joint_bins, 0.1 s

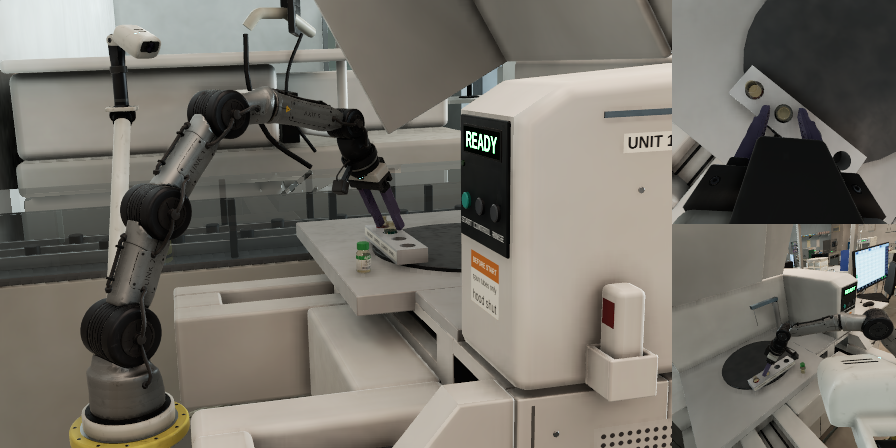R joints -34 25 10 68 0 47 0, 507 348 59, 41 28 -87, 56 -83 0, 42. Camera 100 -1139 377, 19 96 -20, 98 -20 -4

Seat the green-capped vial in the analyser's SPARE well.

128 127 126 127 128 132 128 132
